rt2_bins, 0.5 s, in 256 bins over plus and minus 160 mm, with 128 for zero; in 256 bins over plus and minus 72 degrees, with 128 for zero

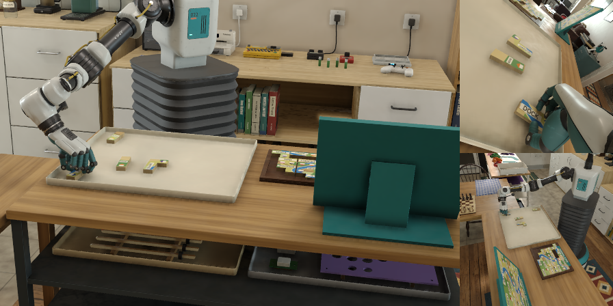R 447 -602 12, 0 0 -100, 75 66 0, 12, tips 18 27 107, 18 65 108, 6 44 66, -9 40 59, -21 40 53. Base. Camera 2064 -1152 708, -78 51 -35, 54 84 3

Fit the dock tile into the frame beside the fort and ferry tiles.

0 138 153 157 127 128 107 255 128 128 128 128 127 127 128 129 127 127 129 128 128 128 127 128 128 128
